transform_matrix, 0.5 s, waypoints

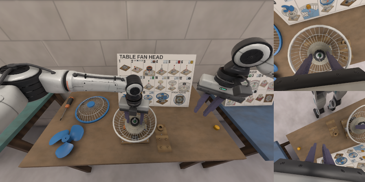R 380 -300 229, 0 0 -100, 55 84 0, 26. L 411 -1 105, 0 0 -100, -17 -99 0, 62. Base. Camera 153 -3 574, 73 -3 -68, -4 -100 0
right matrix: -0.838 0.546 -0.002 0.380 0.546 0.838 -0.002 -0.300 0.000 -0.002 -1.000 0.229; gripper: 0.026
left matrix: 0.986 -0.165 -0.002 0.411 -0.165 -0.986 0.003 -0.001 -0.002 -0.002 -1.000 0.105; gripper: 0.062
base: 0.000 0.000 0.000

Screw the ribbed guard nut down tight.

right matrix: -0.838 0.546 0.000 0.380 0.546 0.838 -0.001 -0.300 0.000 -0.001 -1.000 0.229
left matrix: 0.600 0.800 -0.003 0.411 0.800 -0.600 0.000 -0.001 -0.002 -0.002 -1.000 0.105
